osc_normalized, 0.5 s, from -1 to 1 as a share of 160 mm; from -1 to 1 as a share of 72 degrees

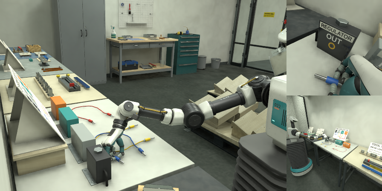R 696 -247 -2, -12 36 -93, 91 40 4, 2, tips 18 34 106, 19 58 107, 7 44 68, -10 40 61, -21 40 54. Base. Camera 903 671 612, -31 -90 -32, -95 32 3

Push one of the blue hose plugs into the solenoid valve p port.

[-0.035, -0.059, 0.247, 0.020, 0.006, -0.082, 1.00, 0.009, 0.088, -0.055, 0.022, -0.079, -0.054, 0.000, 0.007, -0.023, 0.001, 0.010, -0.015, -0.003, 0.011, -0.013, 0.000, 0.000, 0.000]
